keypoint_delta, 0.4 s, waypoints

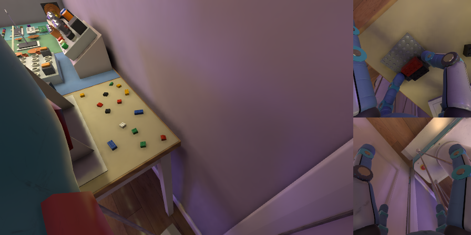R 185 517 -212, -1 100 -1, -68 0 73, 126, tips 0 -73 123, 72 0 123, 0 72 123, -72 0 123. L -438 368 30, 0 100 1, -73 -1 69, 41, tips 0 27 124, 92 0 112, 0 -27 123, -92 0 112. Base. Head 47 45. Camera 1188, 0 71 71, 100 0 0

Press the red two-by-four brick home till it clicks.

R500500500r500500500 L492488508503502497510497491t500500500i503500496r497500497 B500500500 E500500
